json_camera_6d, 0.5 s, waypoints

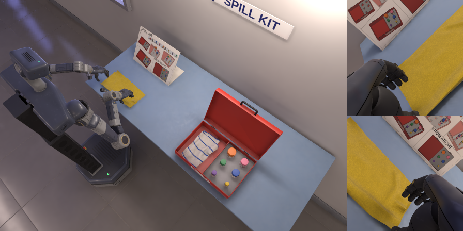R -359 -126 1755, 4 45 89, 52 -77 37, 58, tips 15 11 124, 21 83 126, 4 84 125, -13 82 122, -28 86 109. L -556 -295 1847, 4 45 89, -82 52 -23, 57, tips 15 -11 124, 21 -83 125, 4 -83 125, -13 -82 122, -28 -86 109. Base. Camera 2393, -4 -46 -89
{"right": {"position": [-0.359, -0.126, 1.755], "rotation": [-0.854, -0.446, 0.268, 0.518, -0.773, 0.366], "gripper": 0.058, "thumb": [0.015, 0.011, 0.124], "index": [0.021, 0.083, 0.126], "middle": [0.004, 0.084, 0.125], "ring": [-0.013, 0.082, 0.122], "little": [-0.028, 0.086, 0.109]}, "left": {"position": [-0.556, -0.295, 1.847], "rotation": [0.569, 0.722, -0.394, -0.822, 0.523, -0.227], "gripper": 0.057, "thumb": [0.015, -0.011, 0.124], "index": [0.021, -0.083, 0.125], "middle": [0.004, -0.083, 0.125], "ring": [-0.013, -0.082, 0.122], "little": [-0.028, -0.086, 0.109]}, "base": [0.000, 0.000, 0.000]}

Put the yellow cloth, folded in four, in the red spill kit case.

{"right": {"position": [-0.404, -0.169, 1.780], "rotation": [-0.999, 0.020, 0.037, -0.001, -0.892, 0.453], "gripper": 0.060, "thumb": [0.015, 0.009, 0.124], "index": [0.021, 0.084, 0.126], "middle": [0.004, 0.085, 0.125], "ring": [-0.013, 0.085, 0.122], "little": [-0.028, 0.086, 0.109]}, "left": {"position": [-0.468, -0.291, 1.846], "rotation": [0.024, 0.890, -0.455, -0.999, 0.038, 0.022], "gripper": 0.060, "thumb": [0.015, -0.009, 0.124], "index": [0.021, -0.084, 0.125], "middle": [0.004, -0.084, 0.125], "ring": [-0.013, -0.085, 0.122], "little": [-0.028, -0.086, 0.109]}, "base": [0.000, 0.000, 0.000]}
